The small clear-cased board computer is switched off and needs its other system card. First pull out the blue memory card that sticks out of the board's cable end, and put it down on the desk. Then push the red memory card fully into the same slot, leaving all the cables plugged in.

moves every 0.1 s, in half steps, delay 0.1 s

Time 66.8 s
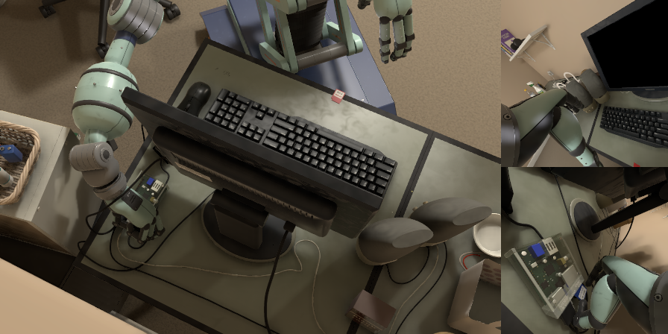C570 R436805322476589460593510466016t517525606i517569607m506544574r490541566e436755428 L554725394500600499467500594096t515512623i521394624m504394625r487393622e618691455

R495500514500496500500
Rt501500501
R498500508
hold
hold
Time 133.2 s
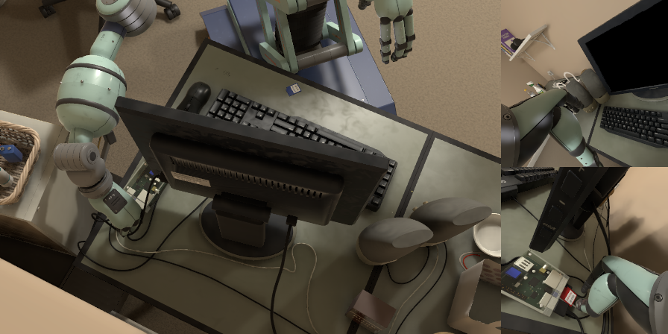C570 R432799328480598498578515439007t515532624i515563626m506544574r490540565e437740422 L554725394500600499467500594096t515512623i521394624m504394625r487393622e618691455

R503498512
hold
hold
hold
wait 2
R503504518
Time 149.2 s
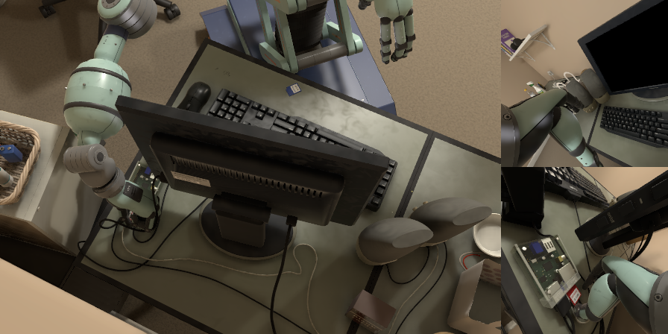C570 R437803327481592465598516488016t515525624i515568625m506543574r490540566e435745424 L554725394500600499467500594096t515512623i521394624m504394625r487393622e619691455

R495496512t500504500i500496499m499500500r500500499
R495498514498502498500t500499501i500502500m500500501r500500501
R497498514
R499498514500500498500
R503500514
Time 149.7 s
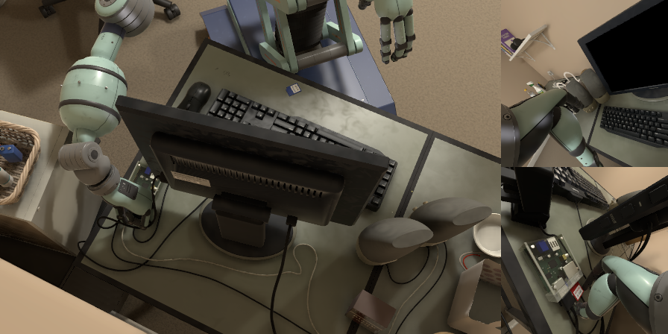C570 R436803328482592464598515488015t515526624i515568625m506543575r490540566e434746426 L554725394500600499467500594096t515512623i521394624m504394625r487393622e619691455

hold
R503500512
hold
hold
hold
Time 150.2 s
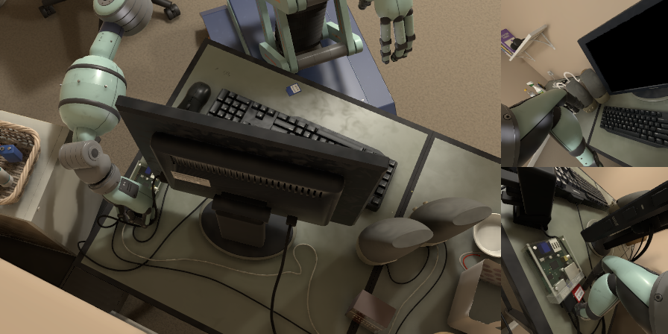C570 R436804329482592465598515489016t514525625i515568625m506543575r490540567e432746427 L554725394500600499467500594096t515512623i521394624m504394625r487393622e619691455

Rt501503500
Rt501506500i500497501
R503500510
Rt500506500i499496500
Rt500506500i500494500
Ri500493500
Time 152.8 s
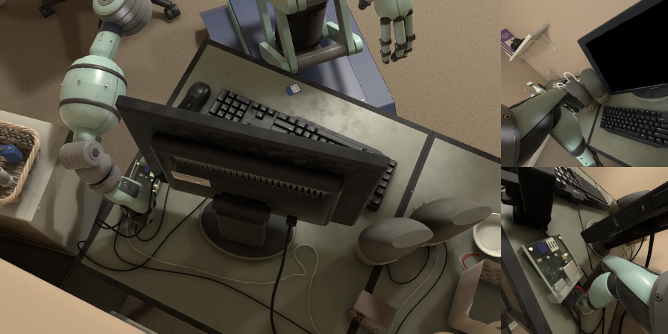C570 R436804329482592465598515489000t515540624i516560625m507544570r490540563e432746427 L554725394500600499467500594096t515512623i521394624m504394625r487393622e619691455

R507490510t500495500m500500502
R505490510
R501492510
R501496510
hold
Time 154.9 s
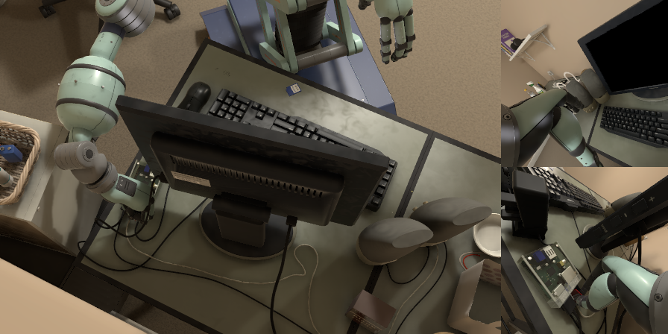C570 R437802332486595472599511488000t515539625i516555626m507543574r490540566e434745425 L554725394500600499467500594096t515512623i521394624m504394625r487393622e619691455

Rt500501500i500497500
Rt500504498i500496498m500500498r500500498
Ri501496498m500500497r500500497
Rt500507498i501494498m500500497
Rm500500497r500500497
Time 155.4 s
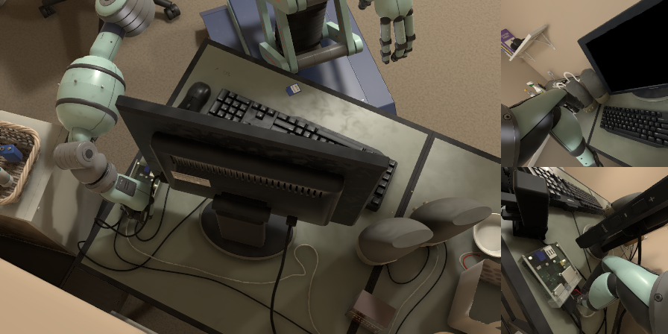C570 R437802331486595472599511488000t515540624i516554626m507543572r490540564e434745425 L554725394500600499467500594096t515512623i521394624m504394625r487393622e619691455

Rm500500497r500501498
R501500510r500501498
R501502510
R501504510
hold
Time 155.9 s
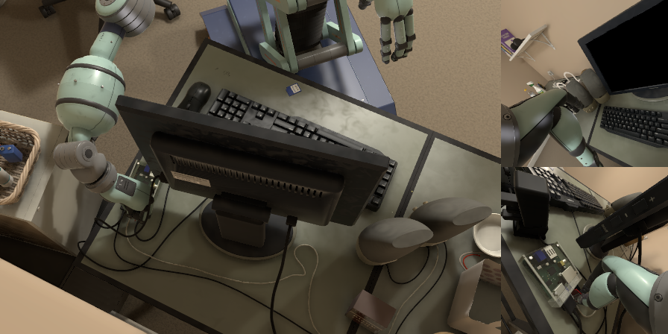C570 R437802332486595471599511488000t515541624i516554626m507543569r490541561e434745425 L554725394500600499467500594096t515512623i521394624m504394625r487393622e619691455

R499504510
hold
R500500508
R502496508
R504492508
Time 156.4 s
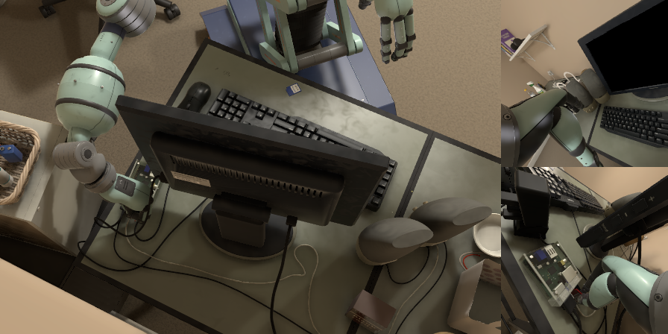C570 R436802331486595472599511488000t514541624i516554626m507543569r490541561e434744425 L554725394500600499467500594096t515512623i521394624m504394625r487393622e619691455

R504488508
R504488508
Rt502505499i501493498
hold
hold
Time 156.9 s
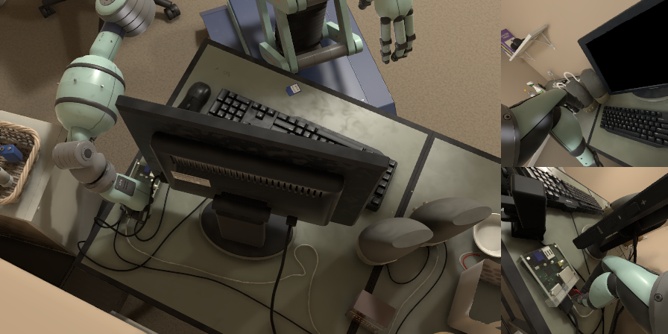C570 R437800331486595472599511488000t515541625i516554626m507543569r490541561e434744425 L554725394500600499467500594096t515512623i521394624m504394625r487393622e619691455

R505494510
R505488510500500502500
R502482508500502502500
R502478508502506502500
R504476508504512502500
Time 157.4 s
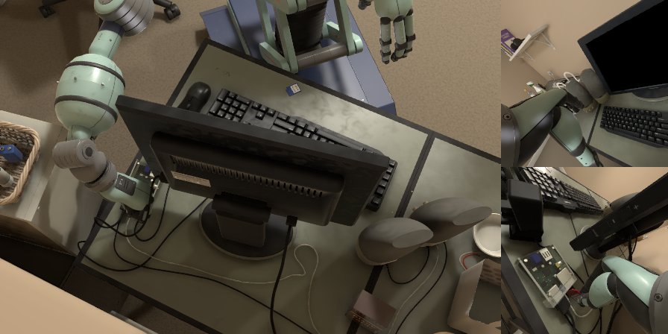C570 R437798331485595472598512487000t515541625i516554626m507543569r490541561e434743425 L554725394500600499467500594096t515512623i521394624m504394625r487393622e619691455

R502476508506516500500e519482479
R502476508510518499500
R502478508510520501500
R507490514510520499500
R507498518510518499500
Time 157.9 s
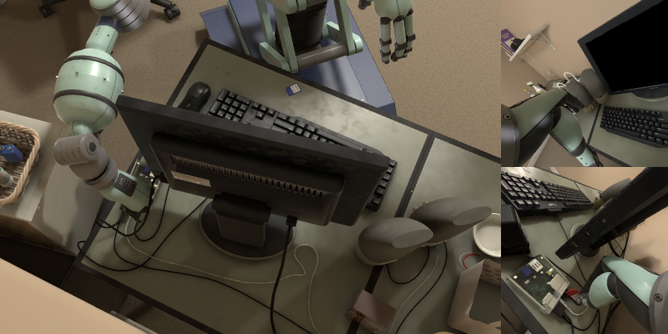C570 R438792332480597484595515471000t515541625i516554626m507543569r490541561e432740425 L554725394500600499467500594096t515512623i521394624m504394625r487393622e619691455

R507500520510514499500
R507500522508510500500
R507502520504506498500
R505500516502504498500
hold
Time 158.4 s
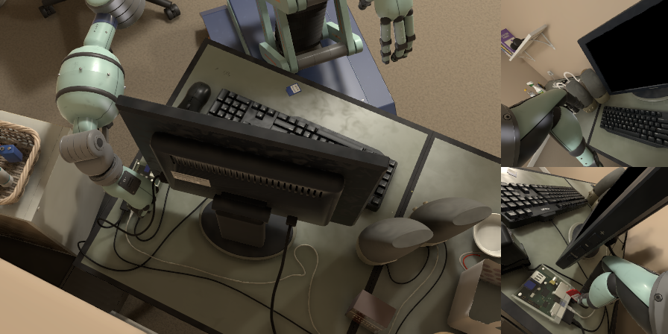C570 R439793335480598492592516464000t515541625i516554626m507543569r490541561e430740427 L554725394500600499467500594096t515512623i521394624m504394625r487393622e619691455

hold
hold
hold
R500504506500494500500
R500508506502490500500
R502508508502488500500
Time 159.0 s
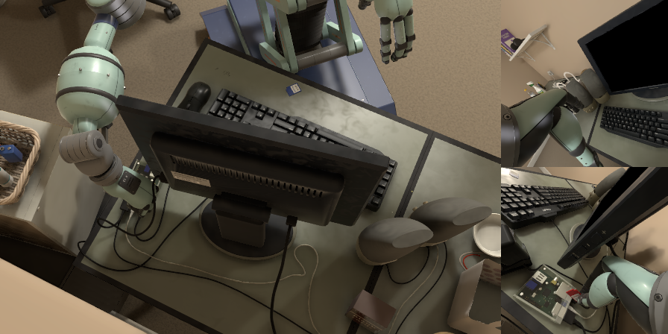C570 R439794336480598493593517467000t515541625i516554626m507543569r490541561e430741427 L554725394500600499467500594096t515512623i521394624m504394625r487393622e619691455

R502504508500488502500
R500502508
hold
R502500508500500500500
hold
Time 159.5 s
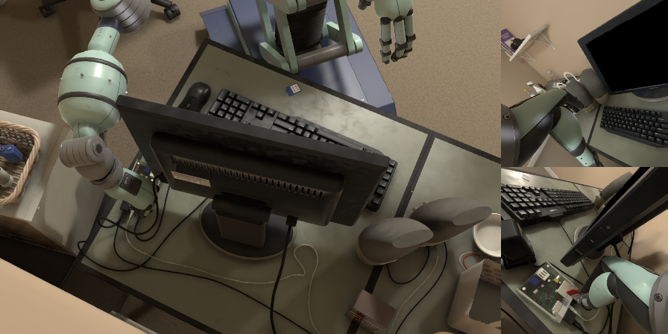C570 R439795336480598492595517473000t515541625i516554626m507543569r490541561e433740425 L554725394500600499467500594096t515512623i521394624m504394625r487393622e619691455

R500500508
hold
Rt501504499i501495499
Rt500501500i500498500
Rt500499500i500500499
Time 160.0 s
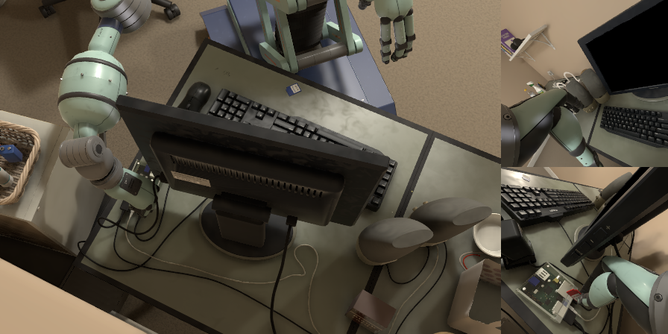C570 R439795336480598492595518473000t515540625i516554626m507543569r490541561e433740425 L554725394500600499467500594096t515512623i521394624m504394625r487393622e619691455

Ri500501500
Rt501500500
Rt501500499i500504500
Rt501498499i499509501
Rt501494499i498514500m500500502r500500502
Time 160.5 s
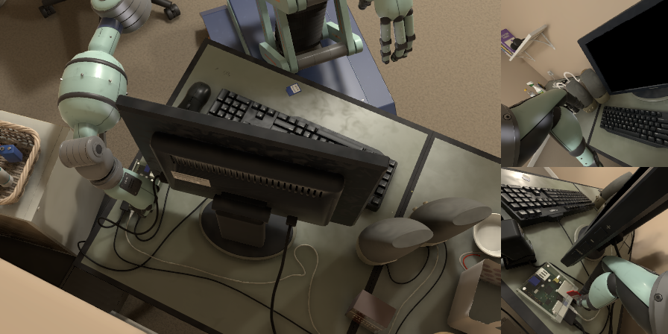C570 R439795336480598492595518473000t515538625i517553626m507543569r490541561e433740425 L554725394500600499467500594096t515512623i521394624m504394625r487393622e619691455

Rt501490499i498517498m500500504r500499503
Rt500490500i499511498m500500504r500499504
Rt500492500
Rm500500502r500500502
Rt500498500
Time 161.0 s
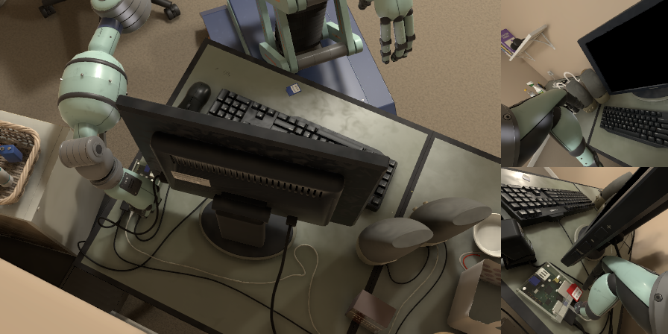C570 R439795336480598492595518473015t515526624i515569625m507543573r490540565e433740425 L554725394500600499467500594096t515512623i521394624m504394625r487393622e619691455

R500498508i500499500
R498496508
R498484508
R500472508
R506476504
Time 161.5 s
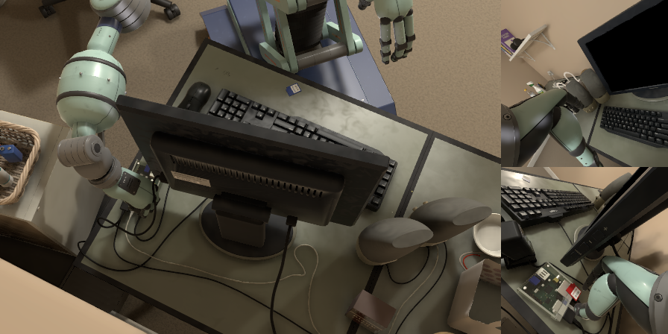C570 R439793336480598492595518473015t515525624i515568625m507543574r490540566e433740425 L554725394500600499467500594096t515512623i521394624m504394625r487393622e619691455

R510488501
R510496501
hold
hold
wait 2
R502508508496504496500
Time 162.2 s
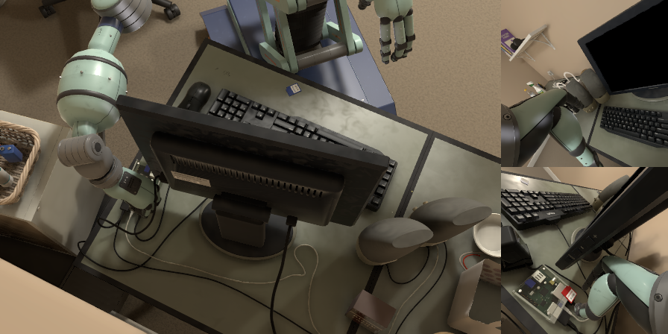C570 R440791335480598492595517473015t515525624i515568625m507543574r490540566e434739424 L554725394500600499467500594096t515512623i521394624m504394625r487393622e619691455

R502516506492508492500
R500522506488510491500
R498522508486508491500
R498518508490506493500
R498510506492506494500
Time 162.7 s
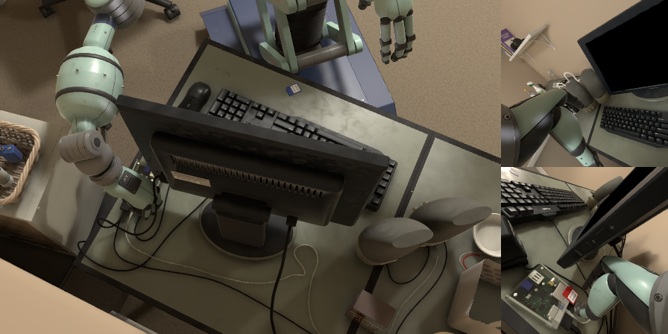C570 R440796335486598484594508466015t515525624i515568625m507543574r490540566e427744430 L554725394500600499467500594096t515512623i521394624m504394625r487393622e619691455

R500506504494504496500
R498504506
hold
R500498506
hold
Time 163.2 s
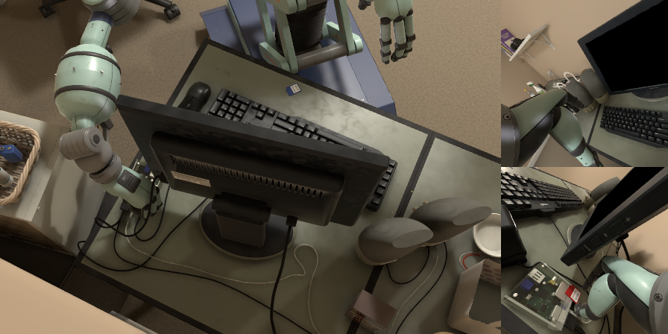C570 R440798334488597481593505464015t515525624i515568625m507543574r490540566e426745432 L554725394500600499467500594096t515512623i521394624m504394625r487393622e619691455

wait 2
R498504506500500498500
R498510506498500496500
R498510506
R498508508
hold
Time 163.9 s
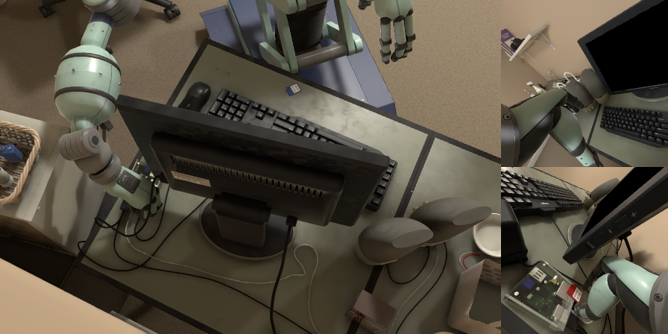C570 R440799334489598480593503464015t515525624i515568625m507543574r490540566e426746432 L554725394500600499467500594096t515512623i521394624m504394625r487393622e619691455

hold
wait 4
Rt500503500i500497500
Rt500505500i500496500
Ri500496500
Rt499504500i500496500
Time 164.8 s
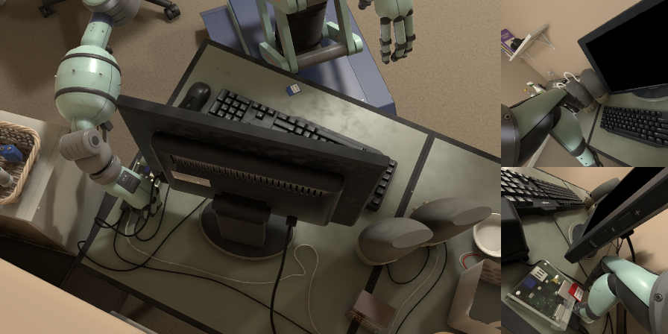C570 R440800334489598480593503464012t515528624i515566625m507543574r490540566e426746432 L554725394500600499467500594096t515512623i521394624m504394625r487393622e619691455

Rt500501499i500498499
Rt500503499i500496499m500500498r500500498
Rt501505499i501495499m500500497r500500497
hold
Rm500500497r500500497
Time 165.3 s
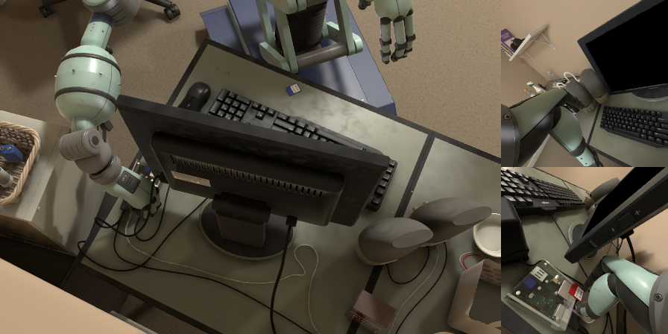C570 R440800334489598480593503464010t515529624i515565625m507543572r490540564e426746432 L554725394500600499467500594096t515512623i521394624m504394625r487393622e619691455

Rr500501498
Rm500501498r500501498
hold
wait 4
R500496504
R500492504498498500500
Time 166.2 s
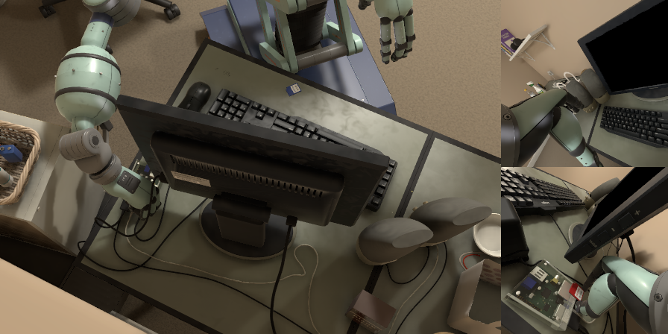C570 R440800334489598480593503464010t515529624i515565626m507544569r490541561e426746432 L554725394500600499467500594096t515512623i521394624m504394625r487393622e619691455

R498492500494494502500
R494494494492490502500
R493496490490486505500
R493498490490484505500
R494498492492486504500
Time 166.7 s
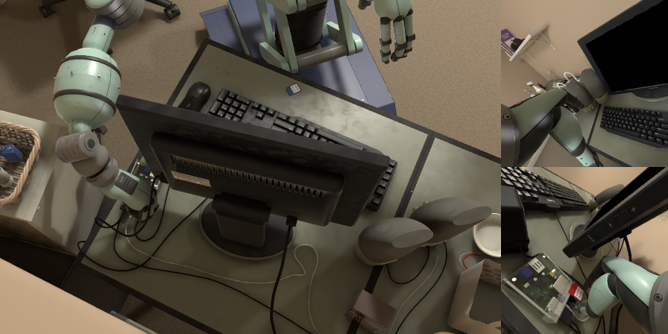C570 R438798331489596473596503474010t515529624i515565626m507544569r490541561e429745429 L554725394500600499467500594096t515512623i521394624m504394625r487393622e619691455

R496500496494488502500
R498504502496492502500
R500506506498496500500
R500508508
R501506510
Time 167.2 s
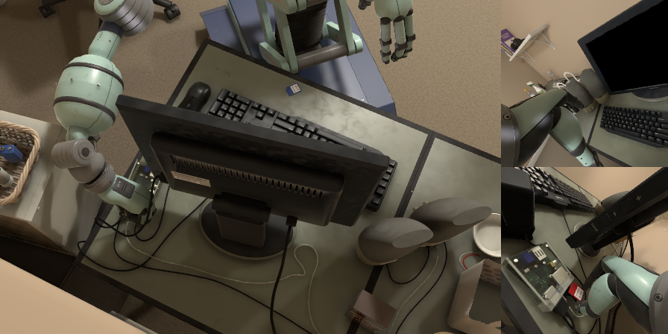C570 R437800329490595469598504481010t515529624i515565626m507544569r490541561e434745425 L554725394500600499467500594096t515512623i521394624m504394625r487393622e619691455

R503504510
R503502510
hold
hold
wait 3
R503496512500498498500
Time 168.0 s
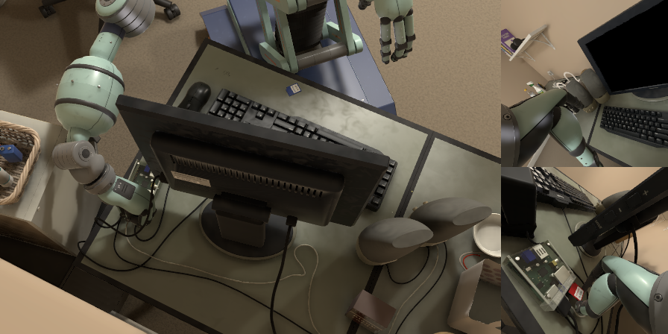C570 R437801329490595469598504480010t515529624i515565626m507544569r490541561e434745425 L554725394500600499467500594096t515512623i521394624m504394625r487393622e619691455

R505496514502498498500
R505496512502500498500
hold
R503496512
hold
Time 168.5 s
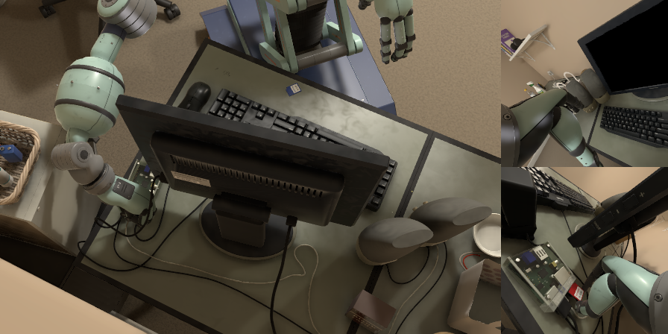C570 R438801329492595470598503481010t515529624i515565626m507544569r490541561e435745424 L554725394500600499467500594096t515512623i521394624m504394625r487393622e619691455

hold
hold
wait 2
R505498512
hold
R503498514
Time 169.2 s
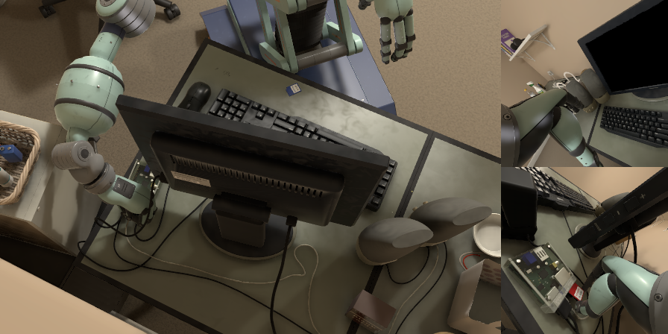C570 R438801330492595470598503481010t515529624i515565626m507544569r490541561e434745425 L554725394500600499467500594096t515512623i521394624m504394625r487393622e619691455

hold
hold
hold
hold
hold
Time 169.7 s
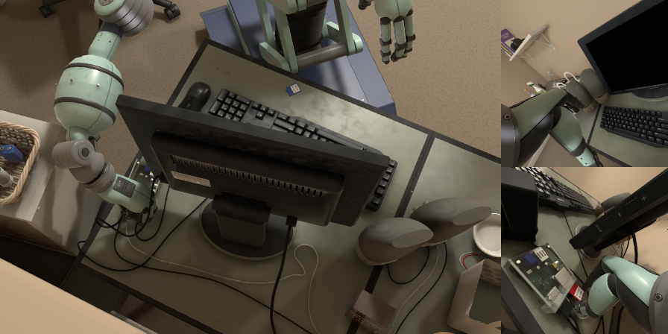C570 R438801330492595470598503481010t515529624i515565626m507544569r490541561e433745426 L554725394500600499467500594096t515512623i521394624m504394625r487393622e619691455

hold
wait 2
R500498508
hold
R502496508
Rt502504499
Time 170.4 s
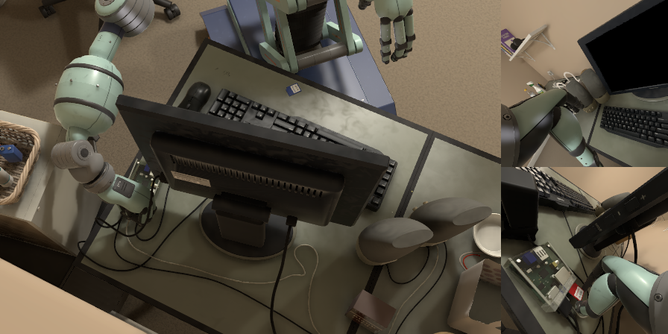C570 R438801330492595470598503481010t515529624i515565626m507544569r490541561e434745425 L554725394500600499467500594096t515512623i521394624m504394625r487393622e619691455

R505498512
hold
R503498514
hold
hold
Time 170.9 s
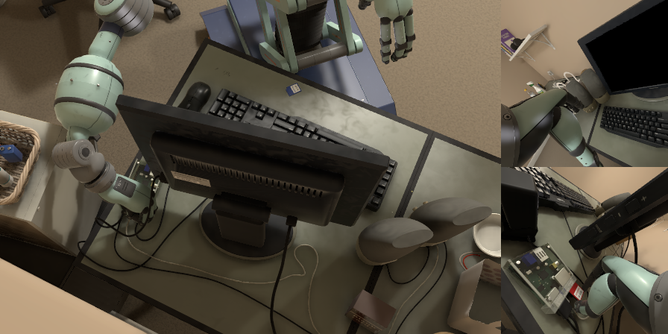C570 R438801331492595470598503481010t517529624i515565626m507544569r490541561e432746427 L554725394500600499467500594096t515512623i521394624m504394625r487393622e619691455

R501498510
hold
Rt499504499
hold
hold
R503498510500498500500
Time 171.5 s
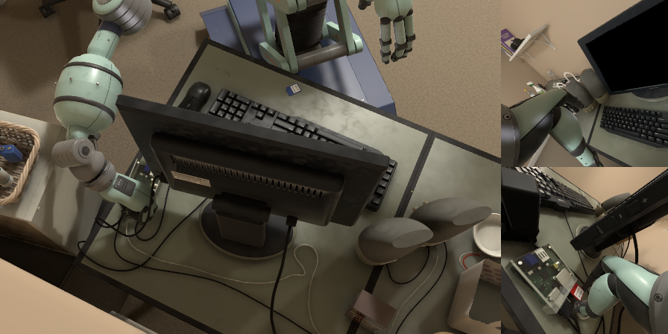C570 R438801331492595470598503481010t516529624i515565626m507544569r490541561e432746427 L554725394500600499467500594096t515512623i521394624m504394625r487393622e619691455

R503498510500494500500
R503496510500494500500
R503496510500494500500
R503498512
hold
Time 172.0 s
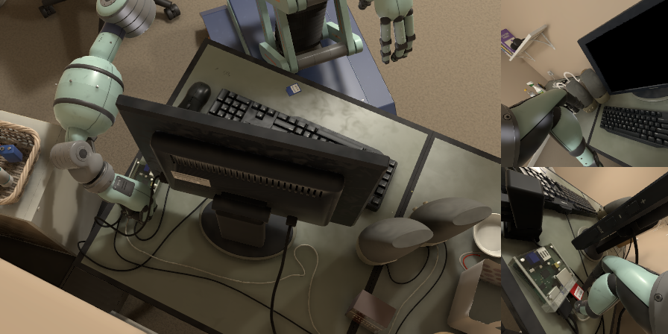C570 R438801331493595470599503486010t516529624i515565626m507544569r490541561e435745425 L554725394500600499467500594096t515512623i521394624m504394625r487393622e619691455

hold
R503498512
R503498514
hold
hold
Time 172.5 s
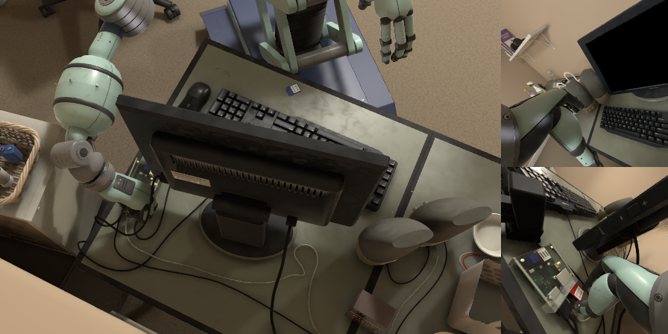C570 R438801331493595470599503486010t516529624i515565626m507544569r490541561e433745426 L554725394500600499467500594096t515512623i521394624m504394625r487393622e619691455

hold
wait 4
R502498508
hold
R501498510
hold
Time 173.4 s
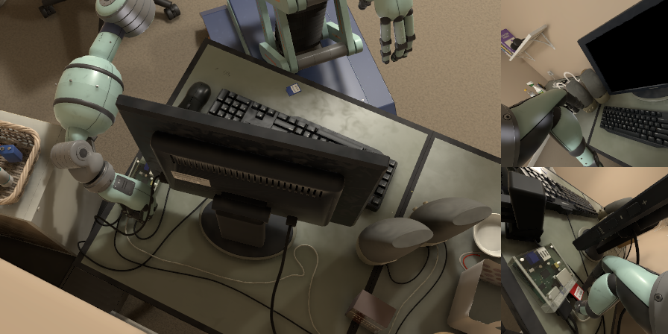C570 R438801331493595470599503486010t516529624i515565626m507544569r490541561e434745425 L554725394500600499467500594096t515512623i521394624m504394625r487393622e619691455

R499496512
hold
hold
hold
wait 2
R500498508498506500500
